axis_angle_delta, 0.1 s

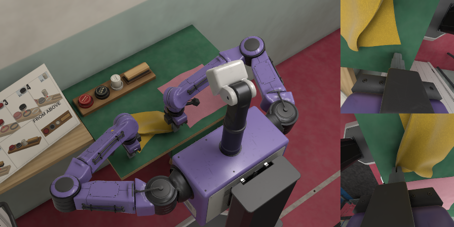R 391 -31 843, 1 0 -100, 100 0 1, 2. L 391 185 844, 0 0 -100, -100 0 0, 0. Base. Camera -414 518 2368, 47 -31 -82, -57 -82 -2

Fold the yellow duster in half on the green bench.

right position: 0.0 0.0 0.0; rotation: -0.42 0.57 -0.71 0.1; gripper: 0.0
left position: 0.3 0.0 1.1; rotation: 0.00 0.01 -1.00 1.0; gripper: 1.4
base: 0.0 0.0 0.0
